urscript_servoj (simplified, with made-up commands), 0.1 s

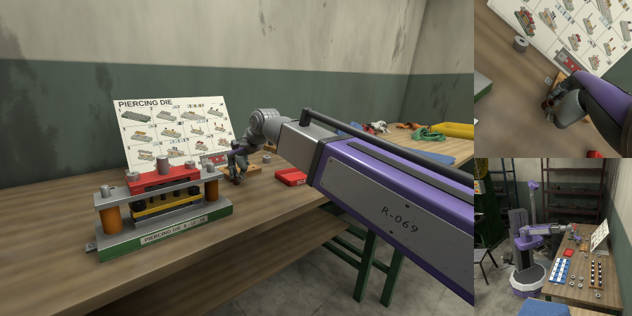R joints -39 102 88 2 -64 -4, 556 437 23, 0 0 -100, 74 67 0, 13, tips 15 33 121, 23 63 122, 6 59 121, -9 31 76, -18 32 67. Torso joints 471. Base. Camera -104 337 323, 93 14 -33, 15 -99 0
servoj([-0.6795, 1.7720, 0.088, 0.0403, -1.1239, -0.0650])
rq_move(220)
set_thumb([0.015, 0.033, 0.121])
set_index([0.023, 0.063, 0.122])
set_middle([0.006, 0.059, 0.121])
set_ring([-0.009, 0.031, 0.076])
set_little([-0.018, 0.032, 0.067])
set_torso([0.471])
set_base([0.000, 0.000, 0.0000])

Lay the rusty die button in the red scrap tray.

servoj([-0.6793, 1.7713, 0.089, 0.0410, -1.1279, -0.0652])
rq_move(255)
set_thumb([0.016, 0.043, 0.117])
set_index([0.022, 0.055, 0.121])
set_middle([0.006, 0.055, 0.120])
set_ring([-0.009, 0.030, 0.072])
set_little([-0.016, 0.032, 0.063])
